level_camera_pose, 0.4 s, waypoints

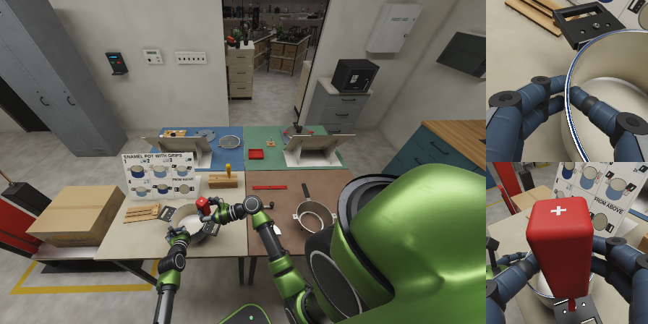R -171 690 403, -78 40 47, 52 2 85, 36, tips 0 -28 145, 12 25 146, -12 25 146. L -343 866 370, -57 58 58, 71 0 70, 0, tips 0 8 145, 12 -6 146, -12 -7 146. Base. Camera 1848, 0 71 71, 100 0 0
R457672351422540547552502585036t500500500i500500500m500500500 L414716343443558558571500570000t500500500i500500500m500500500 B500500500

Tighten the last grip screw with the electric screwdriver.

R457674351422541547552502585021t500524492i500480493m500482495 L414716342t500481490i500513494m500515493
